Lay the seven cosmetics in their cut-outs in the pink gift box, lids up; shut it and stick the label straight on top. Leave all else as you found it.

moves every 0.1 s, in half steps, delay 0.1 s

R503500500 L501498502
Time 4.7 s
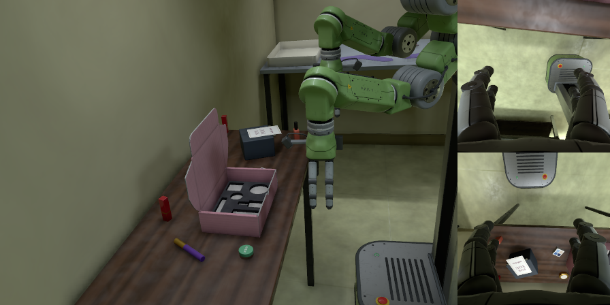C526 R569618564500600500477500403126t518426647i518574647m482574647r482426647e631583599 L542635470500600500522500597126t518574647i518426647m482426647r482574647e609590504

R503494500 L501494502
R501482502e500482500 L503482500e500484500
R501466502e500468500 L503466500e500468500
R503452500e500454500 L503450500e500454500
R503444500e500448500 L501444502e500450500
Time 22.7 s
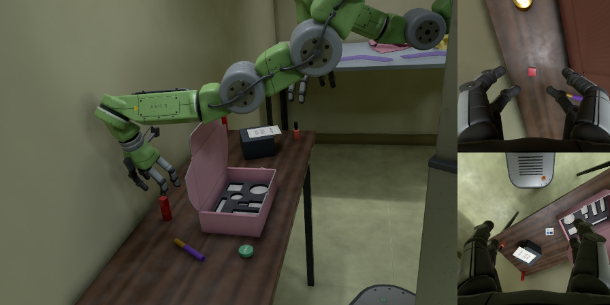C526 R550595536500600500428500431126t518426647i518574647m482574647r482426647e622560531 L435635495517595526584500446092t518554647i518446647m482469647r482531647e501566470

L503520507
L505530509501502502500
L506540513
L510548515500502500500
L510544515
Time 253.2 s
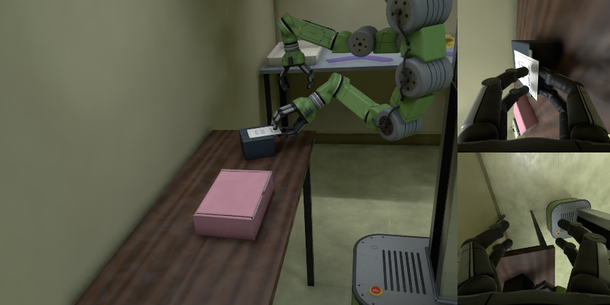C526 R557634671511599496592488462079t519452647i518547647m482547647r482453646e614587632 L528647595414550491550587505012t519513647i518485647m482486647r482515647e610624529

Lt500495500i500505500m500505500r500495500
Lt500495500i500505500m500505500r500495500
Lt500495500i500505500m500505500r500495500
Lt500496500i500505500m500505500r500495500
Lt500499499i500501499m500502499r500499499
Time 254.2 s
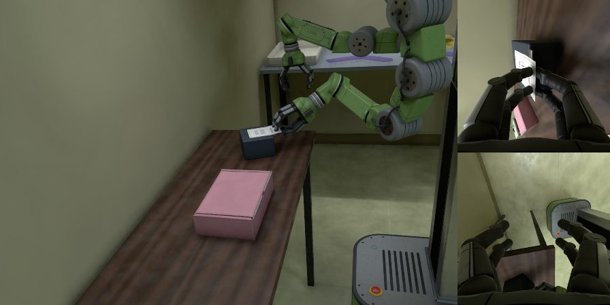C526 R557634671511599496592488462079t519452646i518547647m482547647r482453646e614587632 L528647595414550491549587505000t519505646i518492646m482492646r482505645e610624529

hold
Lm500515493
hold
hold
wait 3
L502496499
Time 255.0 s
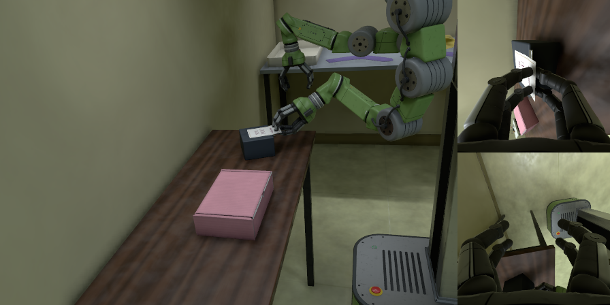C526 R557634671511599496592488462079t519452646i518547647m482547647r482453646e614587632 L528647595414550491549587505000t519505646i518492646m482492646r482505645e610624529

L502492499
L500486497
L500482497
L496472498
L493462498
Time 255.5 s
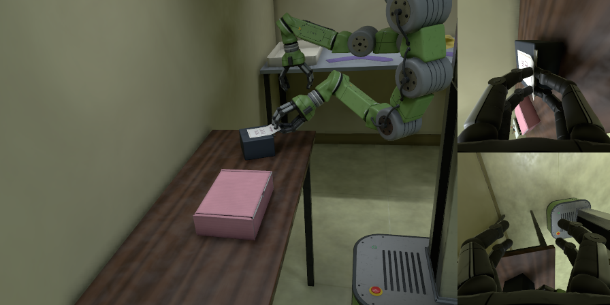C526 R557634671511599496592488462079t519452647i518547647m482547647r482453646e614587632 L527643595414550491550587504000t519504646i518492646m482493646r482505645e610624530

L490452498
L487446497
L489440496
L491438492
L478448466500506500500
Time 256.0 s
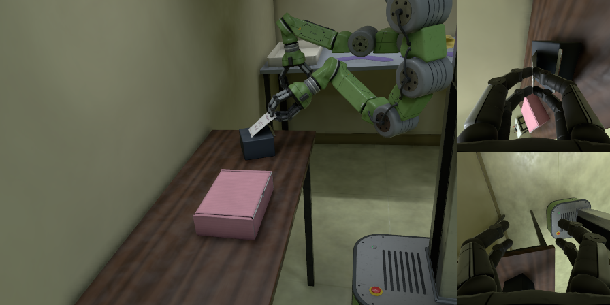C526 R557634671511599496592488462079t519452647i518547647m482547647r482453646e614587632 L524630594414550491550587505000t519504646i518492646m482493646r482505645e608622533

L460462438502514499500
L447482412500520497500e520510440
L442494400500522497500e530510439
L442498397500522500500e536506450
L442496397501520502500e538500464
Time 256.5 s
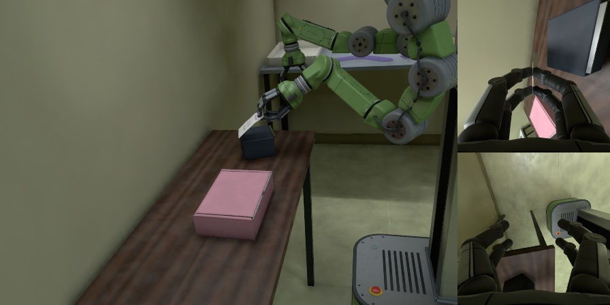C526 R557634671511599496592488462079t519452646i518547647m482547647r482453646e614587632 L511625574415552506552585497000t519504646i518492646m482493646r482505645e614623520

L445498398500520503500e535498479
L448498395500518503500e528498493
L456500392500516503500e518500503
L462500387500514503500e508502509
L471500385500510503500e499502511
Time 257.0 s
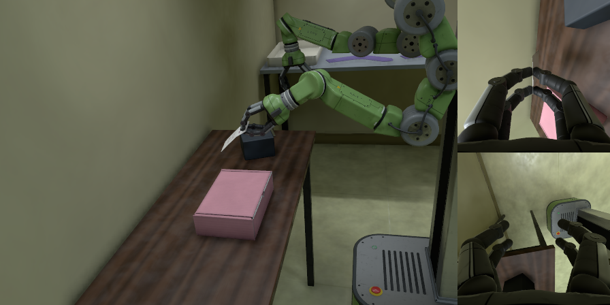C526 R557634671511599496592488462079t519452647i518547647m482547647r482453646e614587632 L498625547416551519550586489000t519504646i518492646m482493646r482505645e620623519

L475500384498508501500e488502510
L479502383498506501500t500493496i500515493m500515492r500491496
L481502384498504501500
L486504385500504500500
L490506389
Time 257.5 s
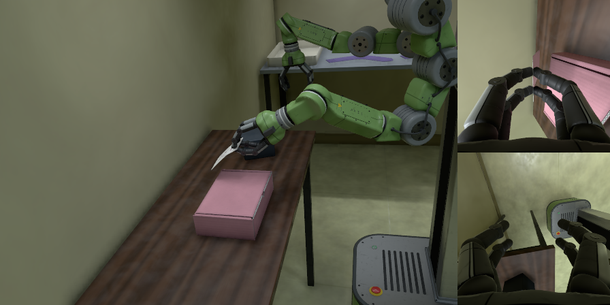C526 R557634671511599496592488462079t519452646i518547647m482547647r482453646e614587632 L492626518417550524548587486000t519504646i518493646m482494646r482505645e614623520

L495508401
L497510420
L500508443
L501504466
L502500483
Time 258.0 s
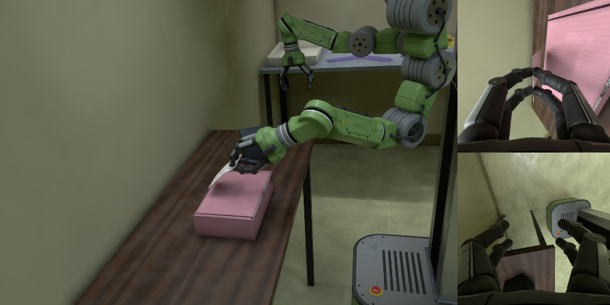C526 R557634671511599496592488462079t519452646i518547647m482547647r482453646e614587632 L491628499417550525548587486000t519504646i518493646m482494646r482505645e607623517

hold
hold
hold
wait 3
L503502500
L503506500
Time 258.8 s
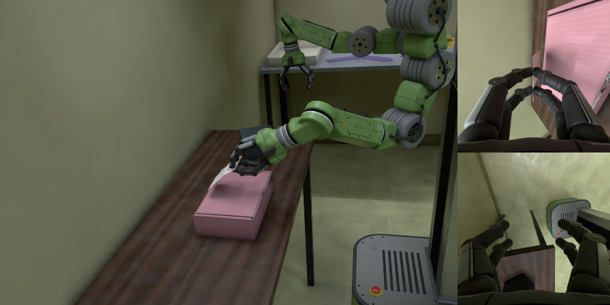C526 R557634671511599496592488462079t519452646i518547647m482547647r482453646e614587632 L491628498417550524548586486000t519504646i518493646m482494646r482505645e607623517

L503510500
L506514501
L507520499
L510524500
L513524497498498494500
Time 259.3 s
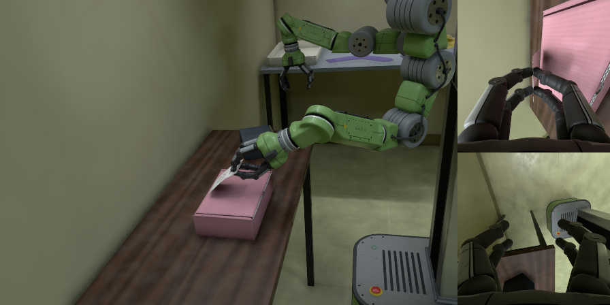C526 R557634671511599496592488462079t519452647i518547647m482547647r482453646e614587632 L492632499417550524548586486000t519504646i518493646m482494646r482505645e609624518

L517526496496498485500
L517524496494500479500
L516526495492500478500
L512524496492500478500
L512524496494500477500
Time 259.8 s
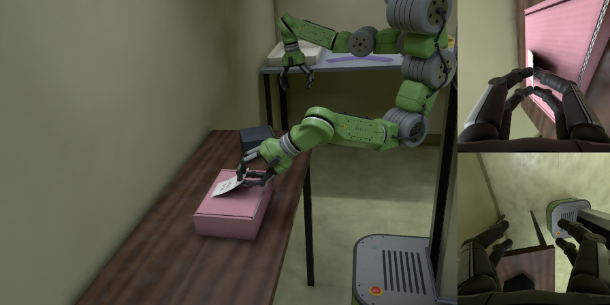C526 R557634671511599496592488462079t519452647i518547647m482547647r482453646e614587632 L496639497425563521560578482000t519504646i518493646m482494646r482505645e608623517

L510518497495500481500
L509514498496500485500
L506510501497500490500
L504506499498500494500
L503502500499500496500
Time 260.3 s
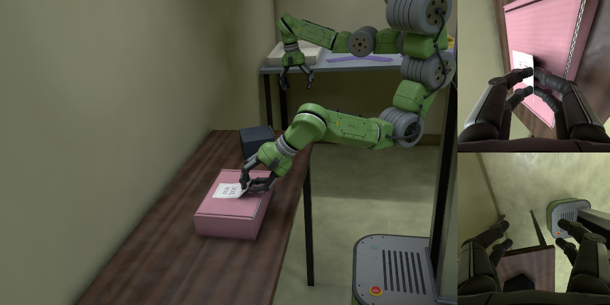C526 R557634671511599496592488462079t519452647i518547647m482547647r482453646e614587632 L497644497434573518570568479000t519504646i518493646m482494646r482505645e605622516

L503500500
hold
hold
L500498500500500497500t500496498i500507496m500508496r500496498
L498496501497500493500t500500499i500501500m500501500r500499500
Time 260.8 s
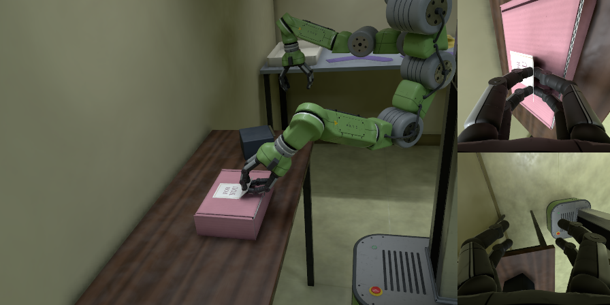C526 R557634671511599496592488462079t519452646i518547647m482547647r482453646e614587632 L498644497436574518571567479000t519504646i518493646m482494646r482505645e604622516

L494494502495500484500t500501500i500499500m500499500r500501500
L491494502494500477500t500502500i500498500m500498500r500502500
L487496503492500471500t500502500i500497500m500498500r500503500
L485500504489500465500t500503500i500497500m500497500r500504500
L485502504488500460500t500511501i500491500m500492500r500512501
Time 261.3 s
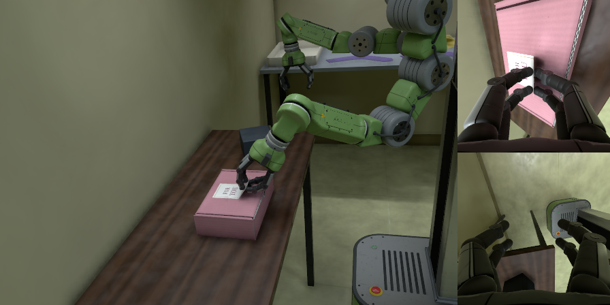C526 R558634671511599496592488462079t519452646i518547647m482547647r482453646e614587632 L496643498450586514582552476000t519506645i518490646m482491646r482506644e593617513

L485506504490500459500t500520501i500486500m500486500r500520502
L487508503490500459500t500523501i500488500r500523502
L487508503488500460500t500518500m500491500r500519501
L491504502488500463500t499511500r500512501
L496504501488500463500i500501500m500501500r500505500
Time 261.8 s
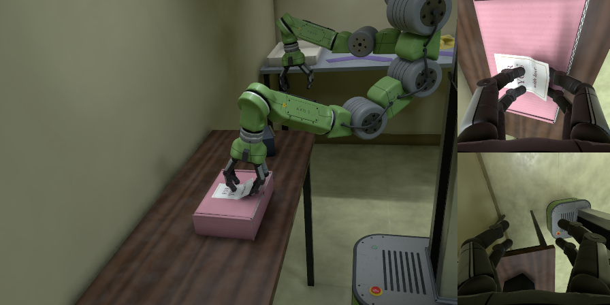C526 R557634671511599496592488462079t519452646i518547647m482547647r482453646e614587632 L493646498483599504595517473038t519531646i518477646m482477646r482530646e574606511

L497504503491500466500t500494500i500507499m500508498r500492499
L497502503493500472500t500487499i500513497m500514496r500483497
L498502501495500481500t500485497i500514495m500515495r500481496
L498502501496500488500t500490498i500510497m500510497
Lt500493499i500506499m500506499r500492499
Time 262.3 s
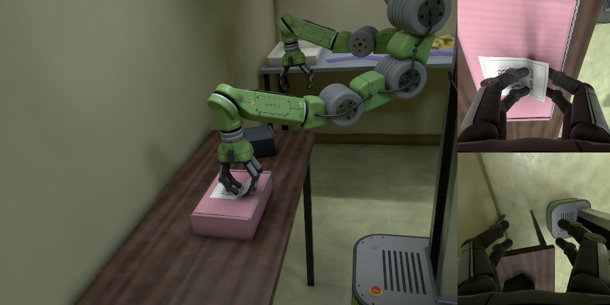C526 R557634671511599496592488462079t519452646i518547647m482547647r482453646e614587632 L492647498508600497596491472017t518521644i518489643m482489643r482519644e562598512

Lt500498501i500500502m500502501r500496501
Lt500500501i500497502m500499501r500500501
Lt500502501i500495502m500497501r500502501
Li500494502m500496502r500502501
Lt500505501i500491502m500491503r500506501
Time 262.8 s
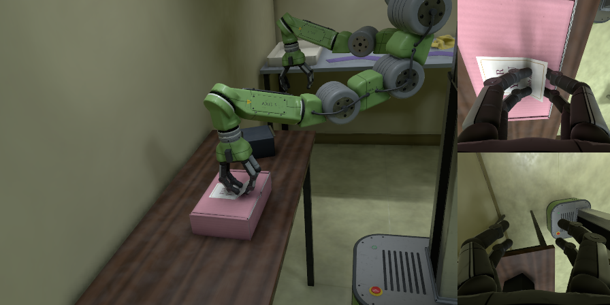C526 R557634671511599496592488462079t519452646i518547647m482547647r482453646e614587632 L492646498509599496596490472018t518522646i518488645m482489644r482519645e562597512

L506502501t500510501i500483502m500482503r500512502
L507502499t500514501i500478501m500477502r500517501
L509500498t500514500i500477501m500477501r500517500
L513502497501500502500t500513500i500479501m500478501r500516500
L515504496i500483501m500482500r500508500
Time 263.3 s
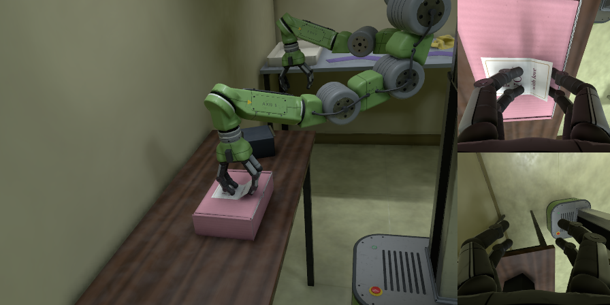C526 R558634671511599496592488462079t519452647i518547647m482547647r482453646e614587632 L493646498509600497596491473049t518534647i518469645m482470646r482535646e563598512

L513504497t500502500i500486501m500485500r500502500
L512506498t500498500r500498500
L510506497500500500500
L509506498m500497501
L509506498i500496501m500499501
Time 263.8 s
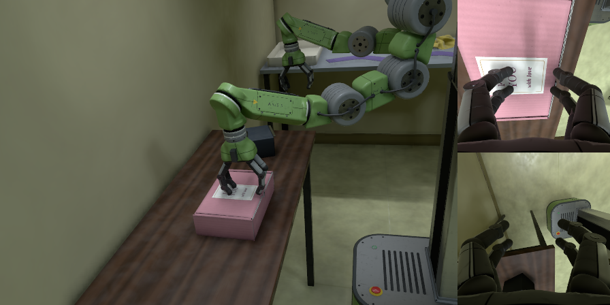C526 R557634671511599496592488462079t519452646i518547647m482547647r482453646e614587632 L495646497507600497596493472065t518538647i518457646m482455646r482538646e566599512

Li500498501m500502501
Li500500501m500504501
Li500501501m500506501
Li500502501m500508501
Li500503501m500509501
Li500504501m500509501
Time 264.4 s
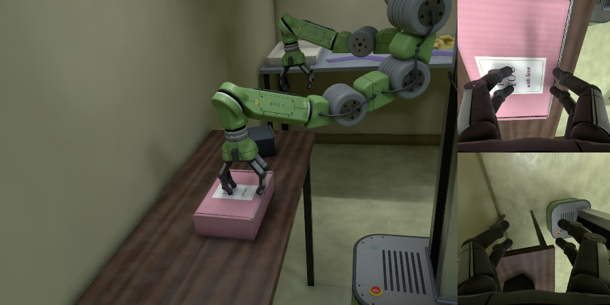C526 R557634671511599496592488462079t519452646i518547647m482547647r482453646e614587632 L496646497507600497596493472065t518538647i518457647m482458647r482538647e566599512

L506504501i500505500m500508500
L506502501i500506500
L504494499i500506500
L500488500500500500500i500506500m500499499
L490482503501500504500i500503500m500497500
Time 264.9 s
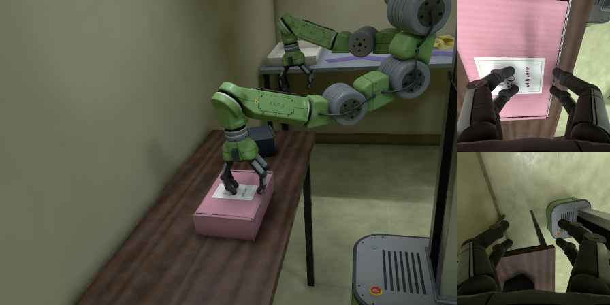C526 R557634671511599496592488462079t519452647i518547647m482547647r482453646e614587632 L496645497507600498596492473060t518538647i518463647m482465647r482538647e566598512

L481482505502500509500i500500499m500497500
L478484508503500510500i500499500m500498500
L481490508503500510500
L487494506i500499500
L491496502501500504500
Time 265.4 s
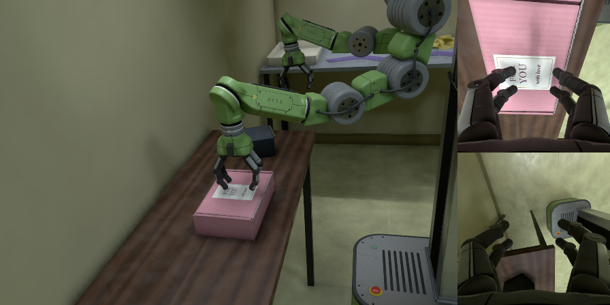C526 R557634671511599496592488462079t519452647i518547647m482547647r482453646e614587632 L491642499500600500596500473060t518538647i518463647m482463647r482538647e564598512

hold
hold
L503498500
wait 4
L500500500
L498502501500502500500
L494508502
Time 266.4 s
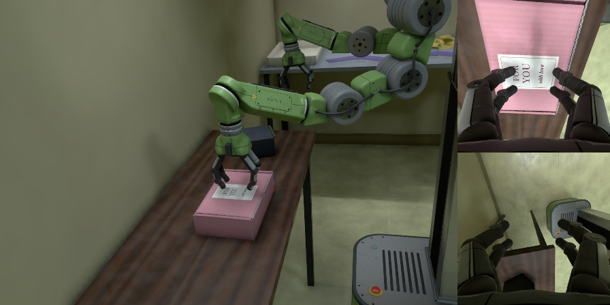C526 R557634671511599496592488462079t519452647i518547647m482547647r482453646e614587632 L490642499499600500596500472060t518538647i518462647m482462647r482538647e564598512

L491512505500504500500
L491516505
L493516503500504500500
L497516503
L498512501
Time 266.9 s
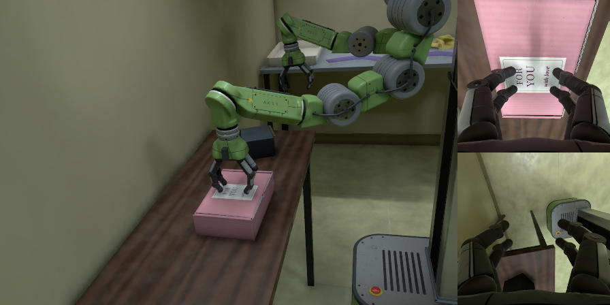C526 R557634671511599496592488462079t519452647i518547647m482547647r482453646e614587632 L487646500500600500595500469060t518538647i518462647m482462647r482538647e562599512

L503508500
hold
L503506500
Lm500499500
hold
Li500499501
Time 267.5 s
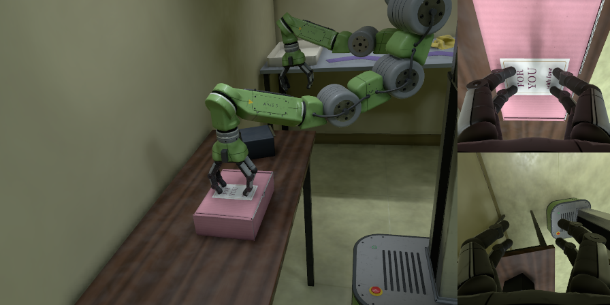C526 R558634671511599496592488462079t519452646i518547647m482547647r482453646e614587632 L487647500499600500595501469059t518538647i518463646m482463646r482538646e562599512

Lm500498501
L504502499
L504496499
L503486500
L503472500i500499500
L510448497i500500499
L519428495m500501499
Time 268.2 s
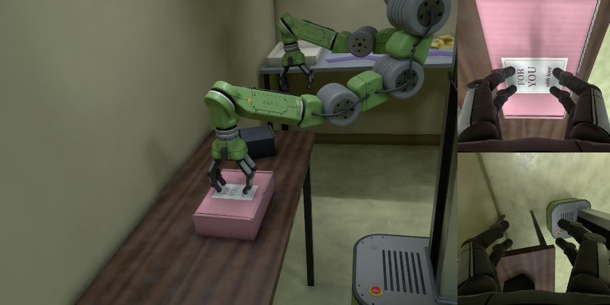C526 R557634671511599496592488462079t519452646i518547647m482547647r482453646e614587632 L487643500500600500595500469061t518538647i518462647m482461647r482538646e562597512

L526414491
L534412491
L532422489
L526436491
L519456495
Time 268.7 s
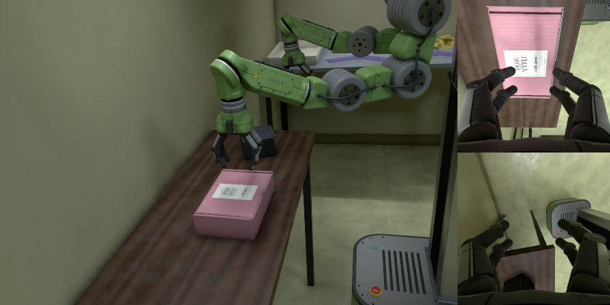C526 R558634671511599496592488462079t519452647i518547647m482547647r482453646e614587632 L494623498499600500595501469060t518538647i518462646m482463646r482538646e566585511

L513472497
hold
L503494500
hold
hold
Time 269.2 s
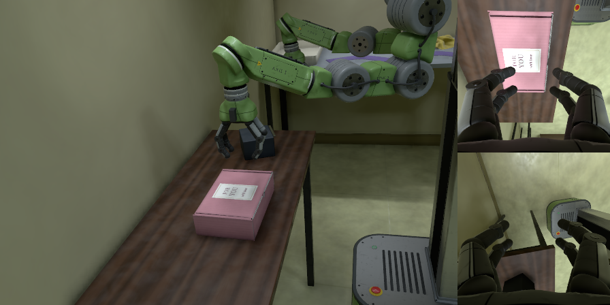C526 R557634671511599496592488462079t519452647i518547647m482547647r482453646e614587632 L496618497500600500595500469060t518538647i518462646m482463646r482538646e567582511

hold
hold
hold
hold
hold
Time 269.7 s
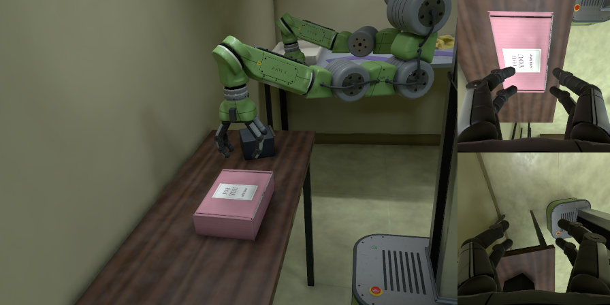C526 R557634671511599496592488462079t519452646i518547647m482547647r482453646e614587632 L496618497500600500595500469060t518538647i518462646m482463646r482538646e567582511

hold
hold
hold
hold
hold
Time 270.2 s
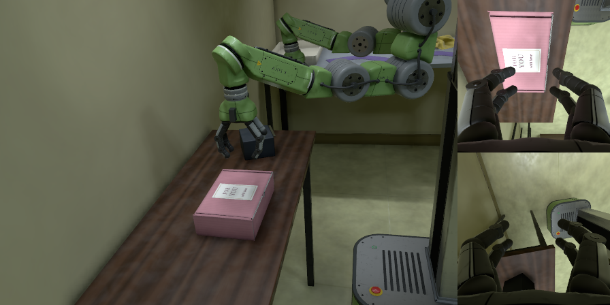C526 R557634671511599496592488462079t519452646i518547647m482547647r482453646e614587632 L496618497500600500595500469060t518538647i518462646m482463646r482538646e567582511

done
